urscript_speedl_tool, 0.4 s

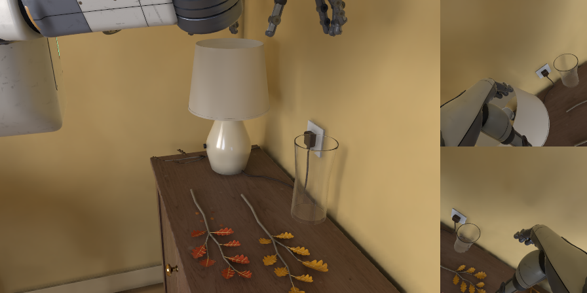R 146 85 718, 0 100 0, 96 0 29, 96, tips 15 -12 123, 21 106 124, 4 106 125, -13 107 122, -28 104 102. L -18 127 1042, 0 100 0, -96 0 -29, 96, tips 15 12 123, 21 -106 124, 4 -106 125, -13 -107 122, -28 -104 102. Camera 599, 0 41 91, 100 0 0

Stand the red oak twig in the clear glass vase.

speedl(in_tool([0.000, 0.000, 0.076, 0.00, 0.00, 0.00]), a=5) # right
rq_move(0) # right
set_thumb([0.000, 0.000, 0.000]) # right
set_index([0.000, 0.000, 0.000]) # right
set_middle([0.000, 0.000, 0.000]) # right
set_ring([0.000, 0.000, 0.000]) # right
set_little([0.000, 0.000, 0.000]) # right
speedl(in_tool([0.000, -0.001, 0.000, 0.00, 0.00, 0.00]), a=5) # left
rq_move(0) # left
set_thumb([0.000, 0.000, 0.000]) # left
set_index([0.000, 0.000, 0.000]) # left
set_middle([0.000, 0.000, 0.000]) # left
set_ring([0.000, 0.000, 0.000]) # left
set_little([0.000, 0.000, 0.000]) # left
